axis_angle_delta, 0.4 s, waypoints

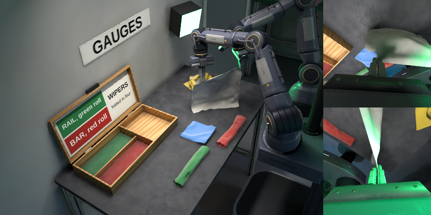R 379 -142 232, -15 -14 -98, 67 -74 0, 2. L 522 20 211, -19 21 -96, -74 -67 0, 2. Base. Camera -94 1193 1068, 48 -63 -62, -82 -56 -7

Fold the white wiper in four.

right position: 2.4 -2.7 -3.3; rotation: -0.99 0.14 -0.09 0.1; gripper: 0.0
left position: 2.6 -2.6 -3.2; rotation: -0.61 -0.80 0.00 1.7; gripper: 0.0
base: 0.0 0.0 0.0
